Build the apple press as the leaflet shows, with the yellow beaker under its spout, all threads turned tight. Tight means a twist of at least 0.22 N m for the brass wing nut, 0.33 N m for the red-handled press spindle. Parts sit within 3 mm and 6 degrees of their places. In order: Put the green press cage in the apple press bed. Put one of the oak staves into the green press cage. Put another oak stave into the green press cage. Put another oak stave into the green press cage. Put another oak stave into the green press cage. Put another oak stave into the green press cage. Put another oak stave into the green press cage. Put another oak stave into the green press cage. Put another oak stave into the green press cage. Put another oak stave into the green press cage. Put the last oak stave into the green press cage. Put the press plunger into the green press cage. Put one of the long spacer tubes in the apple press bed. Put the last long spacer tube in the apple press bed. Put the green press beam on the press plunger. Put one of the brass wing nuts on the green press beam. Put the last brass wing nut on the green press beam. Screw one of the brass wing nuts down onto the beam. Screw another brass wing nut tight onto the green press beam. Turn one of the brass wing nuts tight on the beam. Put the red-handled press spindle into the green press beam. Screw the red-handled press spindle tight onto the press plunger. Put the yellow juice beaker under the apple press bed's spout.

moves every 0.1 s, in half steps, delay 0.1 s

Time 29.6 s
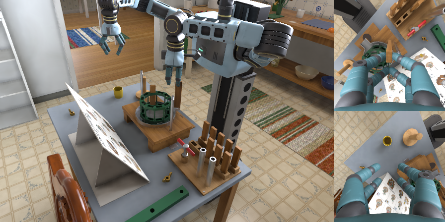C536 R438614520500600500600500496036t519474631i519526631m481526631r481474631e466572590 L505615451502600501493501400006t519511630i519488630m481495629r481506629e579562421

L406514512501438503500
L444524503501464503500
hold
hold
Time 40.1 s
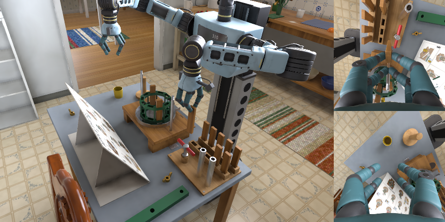C536 R438614520500600500600500496036t519474631i519526631m481526631r481474631e466572590 L519625429501600500431501427007t519510631i519487631m481493629r481504629e594574414

L370422567500464500500
L371430579500462500500i500515494m500509496r500491496
L377436589501462503500t500491497
L389450600501464503500i500514494m500508496r500492496
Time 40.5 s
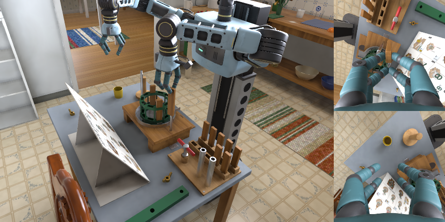C536 R438614520500600500600500496036t519474631i519526631m481526631r481474631e466572590 L499612438502600501446502416007t519510631i519487631m481493629r481505629e573565421

L409472606501466503500
L434502592501472503500t500492497i500513495m500507497
L461536561t500493497i500512495m500506497r500494497e455504535
L482558529i500511496m500505498r500495497
